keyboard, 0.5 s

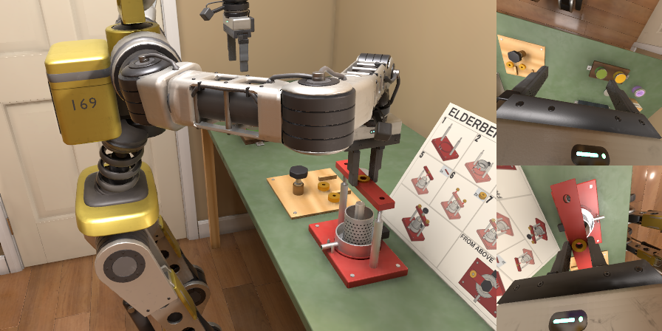R 211 437 774, 0 100 0, -96 0 -26, 32. L -37 323 1229, 0 100 0, -28 0 96, 110. Base. Camera 1417, -1 46 89, 100 3 0

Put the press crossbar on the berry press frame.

R> a1 f11 x32
